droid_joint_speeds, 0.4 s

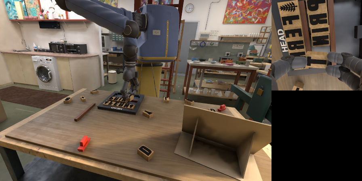R joints 104 58 -123 119 -69 -4 6, 622 -382 955, 0 0 -100, -79 62 0, 39, tips 0 -32 159, 15 30 160, -15 30 160. Torso joints 810. Base. Camera 1318 -522 1266, -90 23 -36, 24 97 3

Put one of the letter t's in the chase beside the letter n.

[-0.01, 0.01, -0.04, 0.05, 0.03, -0.04, -0.34, 0.84, 0.000, 0.000, 0.000, 0.000, 0.000, 0.000, 0.000, 0.000, 0.000, -0.001, 0.000, 0.000, 0.000]
